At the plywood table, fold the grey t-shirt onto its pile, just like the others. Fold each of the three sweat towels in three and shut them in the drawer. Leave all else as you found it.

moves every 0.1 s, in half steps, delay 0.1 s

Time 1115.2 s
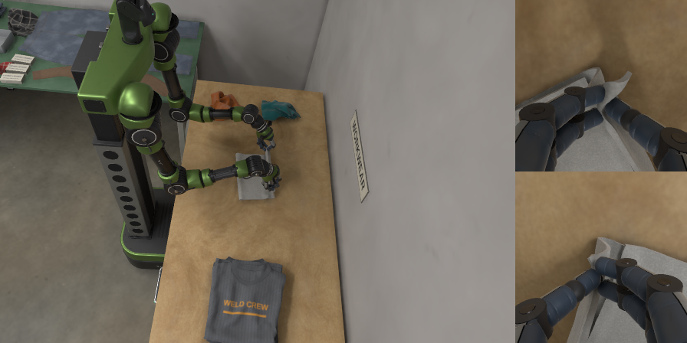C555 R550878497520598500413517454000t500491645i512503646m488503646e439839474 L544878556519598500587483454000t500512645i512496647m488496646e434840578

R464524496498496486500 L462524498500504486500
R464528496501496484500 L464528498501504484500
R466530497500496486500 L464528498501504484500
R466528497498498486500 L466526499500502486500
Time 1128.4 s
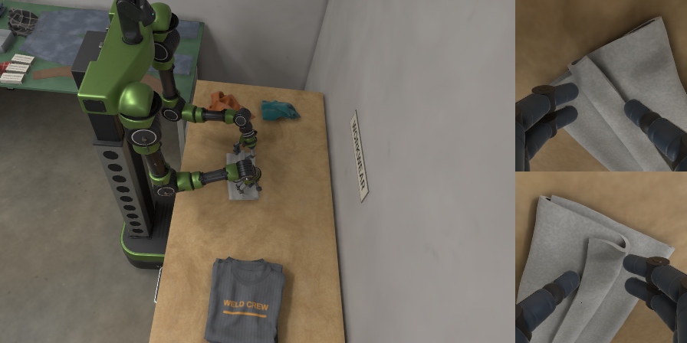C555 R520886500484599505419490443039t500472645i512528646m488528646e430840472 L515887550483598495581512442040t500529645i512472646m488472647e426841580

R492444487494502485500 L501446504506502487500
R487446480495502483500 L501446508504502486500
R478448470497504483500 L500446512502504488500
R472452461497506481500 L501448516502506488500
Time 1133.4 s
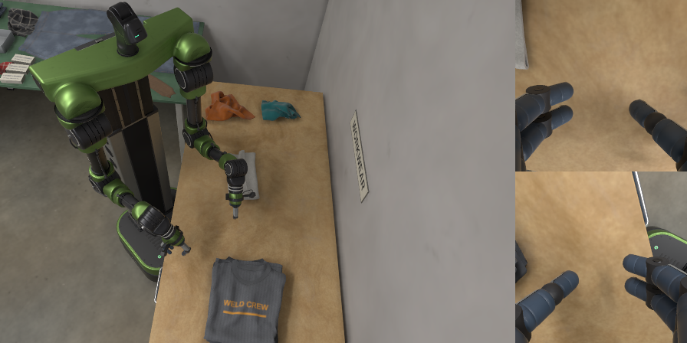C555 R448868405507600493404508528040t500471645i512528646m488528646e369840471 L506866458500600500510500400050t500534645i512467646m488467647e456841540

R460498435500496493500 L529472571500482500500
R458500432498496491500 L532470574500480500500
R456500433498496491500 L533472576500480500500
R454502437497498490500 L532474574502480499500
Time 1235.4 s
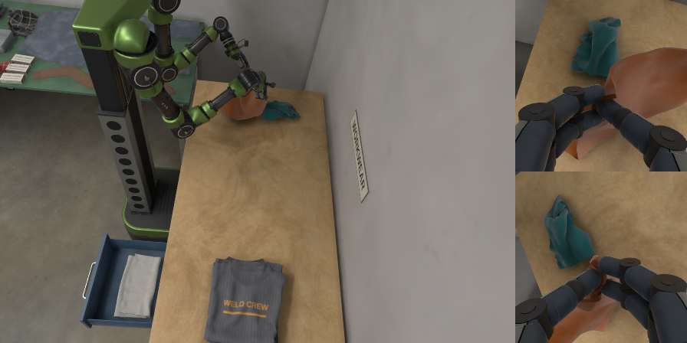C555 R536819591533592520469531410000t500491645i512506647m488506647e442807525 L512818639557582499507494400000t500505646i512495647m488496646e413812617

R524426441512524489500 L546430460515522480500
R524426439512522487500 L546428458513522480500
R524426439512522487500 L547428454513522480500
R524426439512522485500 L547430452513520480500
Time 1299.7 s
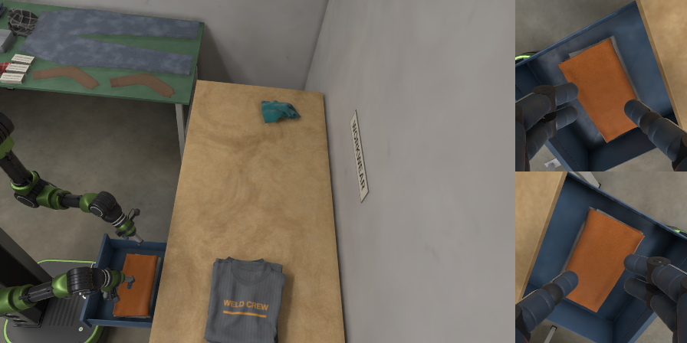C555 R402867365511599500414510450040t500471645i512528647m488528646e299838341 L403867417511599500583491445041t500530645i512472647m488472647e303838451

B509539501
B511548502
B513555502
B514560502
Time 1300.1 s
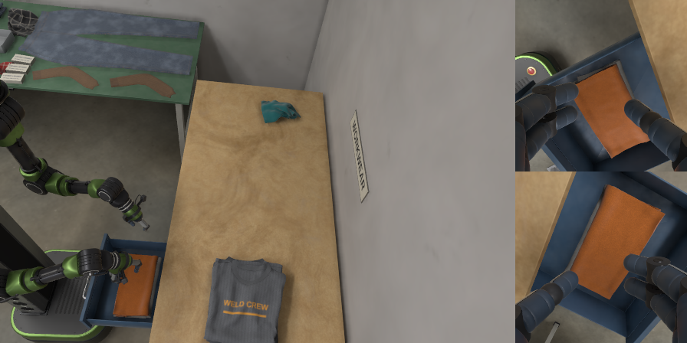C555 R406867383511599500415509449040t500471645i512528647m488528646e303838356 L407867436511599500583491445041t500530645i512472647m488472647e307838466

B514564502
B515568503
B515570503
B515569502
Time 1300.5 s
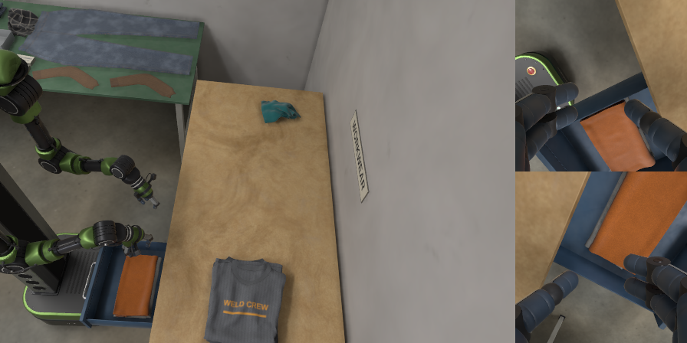C555 R413867411511599500415509449040t500471645i512528647m488528646e309838383 L413867464511599500584491446041t500530645i512472647m488472647e313838493

B515567502
B515564502
B513559502
B512552502
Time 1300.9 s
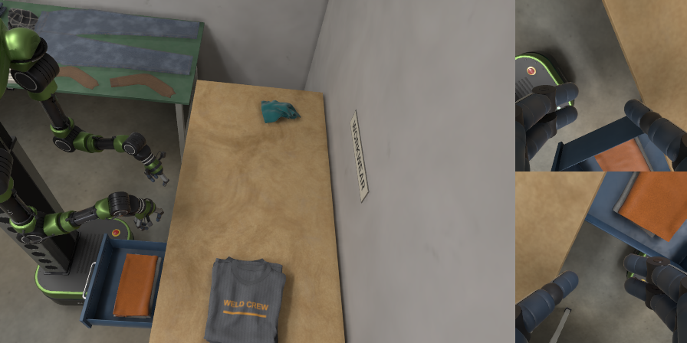C555 R419867440511599500415509448040t500471645i512528647m488528646e316838411 L420867493511599500584491446041t500530645i512472647m488472647e319838521

B510544502
B508536501
B506527501
B504516501
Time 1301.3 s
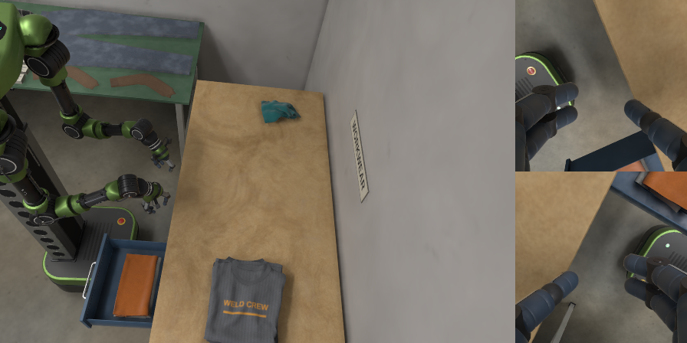C555 R423867458511599500415509448040t500471645i512528647m488528646e320838430 L423867511511599500584491447041t500530645i512472647m488472647e322838541

B502507501
B504504500
B510508500
B517513500
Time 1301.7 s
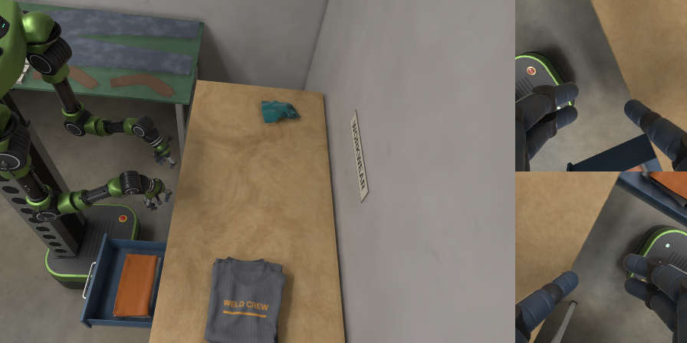C555 R424867461511599500415510448040t500471645i512528647m488528646e322838435 L424866514511599500584491447041t500530645i512472647m488472647e324838545

B524520500
B531525500
B537530500
B542534500
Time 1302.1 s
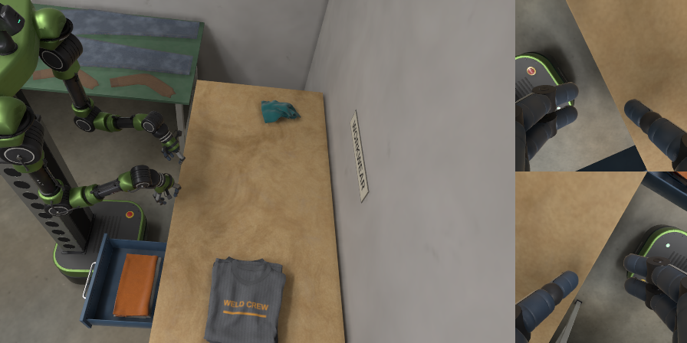C555 R435867470511599500415509447040t500471645i512528647m488528646e331838443 L435867523511599500584491447041t500530645i512472647m488472647e333838553

B547538499
B550541499
B553543500
B555545500
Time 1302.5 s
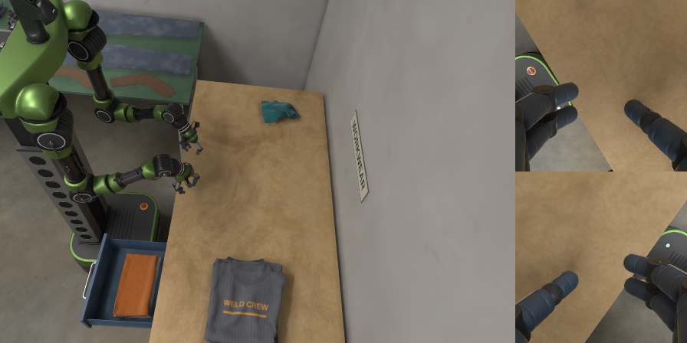C555 R455867486511599500415509448040t500471645i512528647m488528646e350838458 L455867539511599500584491447041t500530645i512472647m488472647e352838568

B557546500
B557546500
B556545500
B555544500
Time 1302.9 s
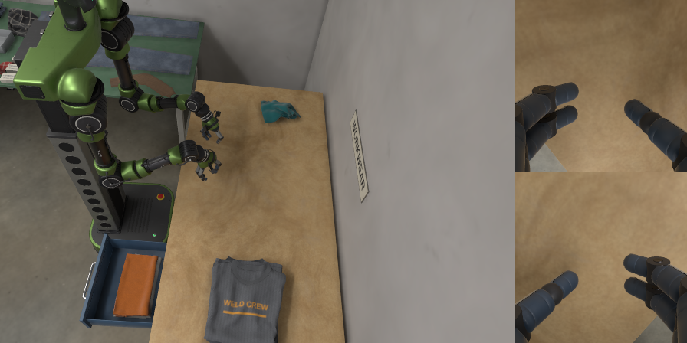C555 R478867506511599500415509448040t500471645i512528647m488528646e373838477 L479867559511599500584491447041t500530645i512472647m488472647e375838588

B552543500
B549540500
B545537500
B541533500
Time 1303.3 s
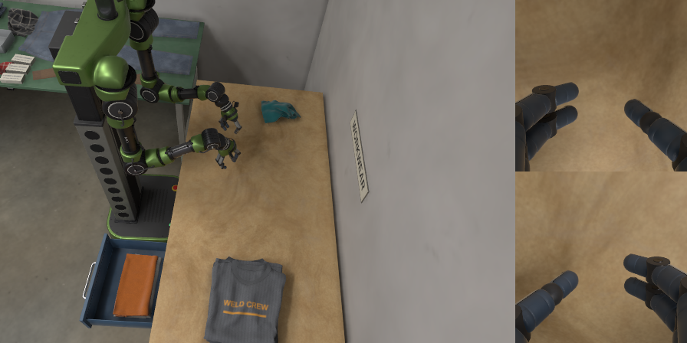C555 R500867524511599500415509448040t500471645i512528647m488528646e395838495 L500867576511599500584491447041t500530645i512472647m488472647e397838606

B535528500
B529523500
B522518500
B515513500
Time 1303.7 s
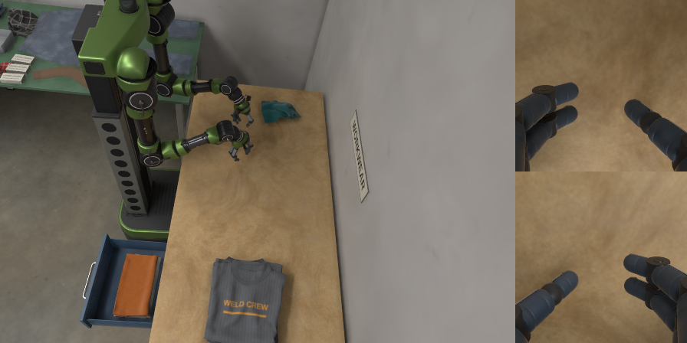C555 R513867535511599500415509448040t500471645i512528647m488528646e410838508 L514867588511599500584491447041t500530645i512472647m488472647e412838618

B508507500
hold
hold
hold
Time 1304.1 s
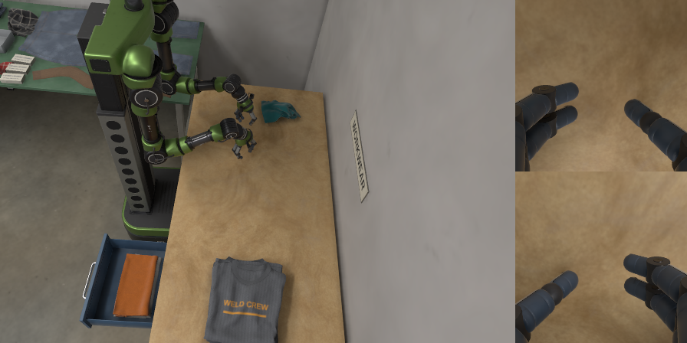C555 R516867538511599500415509448040t500471645i512528647m488528646e414838511 L516867591511599500584491447041t500530645i512472647m488472647e416838622

hold
hold
hold
hold
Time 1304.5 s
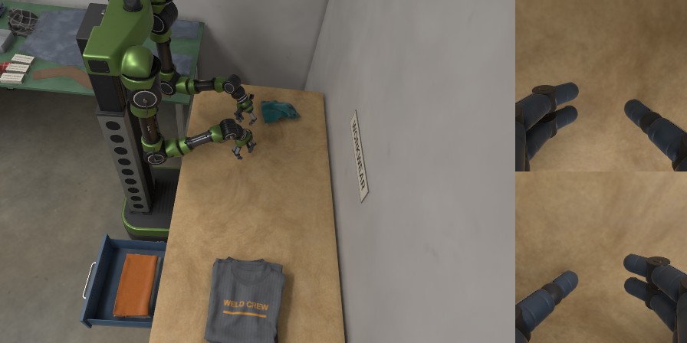C555 R516867537511599500415509448040t500471645i512528647m488528646e414838511 L516867590511599500584491447041t500530645i512472647m488472647e416838622

hold
hold
L501498506
L507498517498504500500
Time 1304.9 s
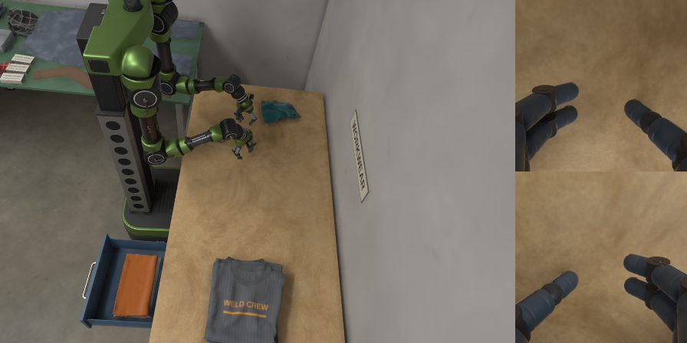C555 R516867537511599500415509448040t500471645i512528647m488528646e414838511 L516867590511599500584491447041t500530645i512472647m488472647e416838622

L515498539498506498500
L523496557496510497500
L528496572496512497500
L533496581494514497500
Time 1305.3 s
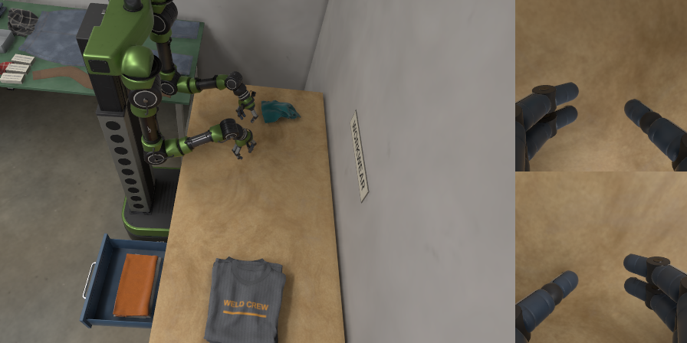C555 R516867537511599500415509448040t500471645i512528647m488528646e414838511 L519867596511599499582490444041t500530645i512472647m488472647e417838622

L536496585492516497500
L535498587493516495500
L535498587493516495500
L535498587493518495500
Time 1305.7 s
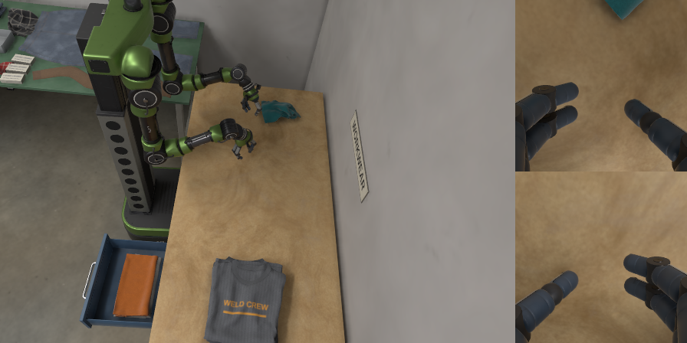C555 R516867537511599500415509448040t500471645i512528647m488528646e414838511 L525866610513599493577486437041t500530645i512472647m488472647e421838622

L535498587493518495500
L538498586493518495500
L538498584493518495500
L536500583493518495500
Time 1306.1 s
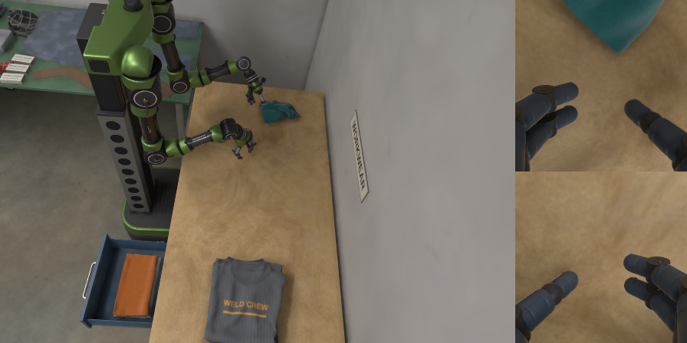C555 R516867537511599500415509448040t500471645i512528647m488528646e414838511 L531866624515598488570481431041t500530645i512472647m488472647e428837625

L536506583491518494500
L536512583491518494500
L536518582491520494500
L538524582491520494500
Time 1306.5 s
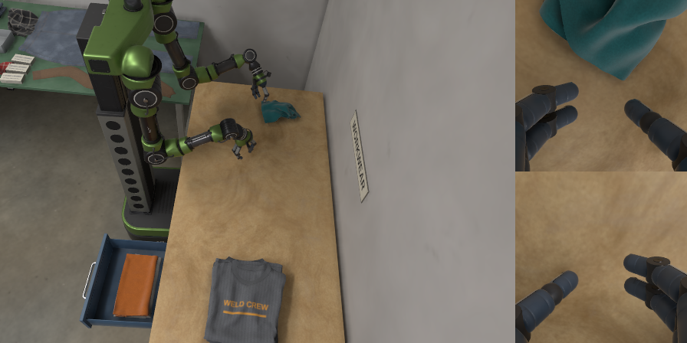C555 R516867537511599500415509448040t500471645i512528647m488528646e414838511 L537868637516597481562475425041t500530645i512472647m488472647e437835630

L538530582489520494500
L537536580489520492500
L536536575489518492500
L531536568489518492500
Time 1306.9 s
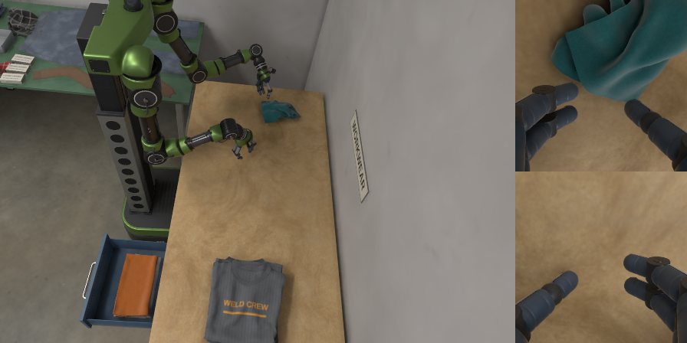C555 R516867538511599500415509448040t500471645i512528647m488528646e414838511 L544873650517595473552468420041t500530645i512472647m488472647e447831638

L523526553491514494500
L516518537495510495500
hold
L503502509
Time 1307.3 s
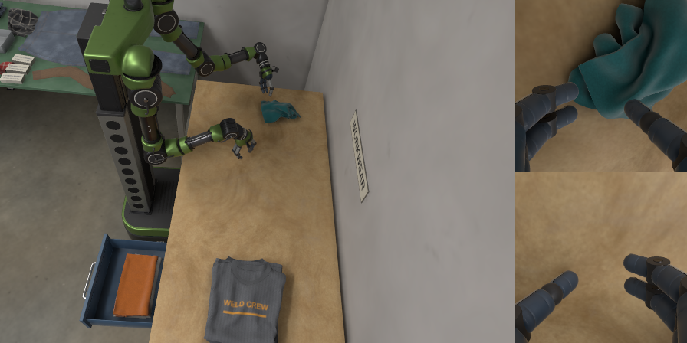C555 R516867538511599500415509448040t500471645i512528647m488528646e414838511 L548878659518593467544463419041t500530645i512472647m488472647e456825647

L498500500500500500500
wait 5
L498498498
hold
hold
L500498498500504498500t500508500i500491500m500491500
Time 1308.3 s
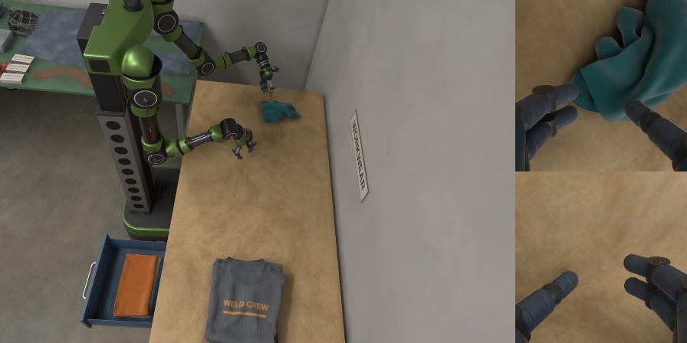C555 R516867538511599500415509448040t500471645i512528647m488528646e414838511 L548878659518593467544462418041t500530645i512472647m488472647e457824648

L501498496501506496500t500517500i500483500m500483500
L501498492502514490500t500522500i500477500m500478500
L504500489500518486500
L504502487501524482500
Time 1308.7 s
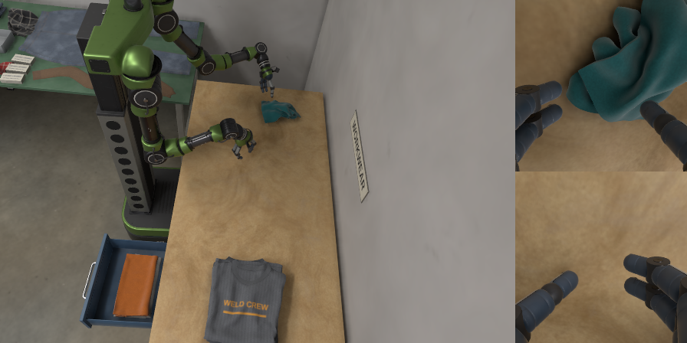C555 R516867538511599500415509448040t500471645i512528647m488528646e414838511 L549878658519592467539462416077t500547646i512454647m488454647e457824648

L507502485501528480500
L507504485502530478500
L507506485504530478500m500499500
L506508487504528478500
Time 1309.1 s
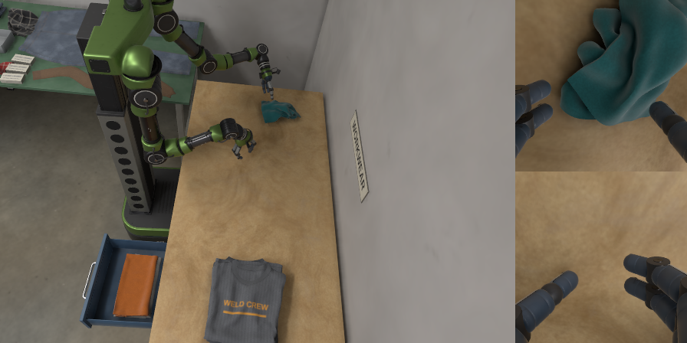C555 R516867538511599500415509448040t500471645i512528647m488528646e414838511 L550879656524590464521459411087t500553645i512448647m488449647e459823648

L506506487504526478500
L506508487506524479500
L506508487506524479500
L506512487508524479500
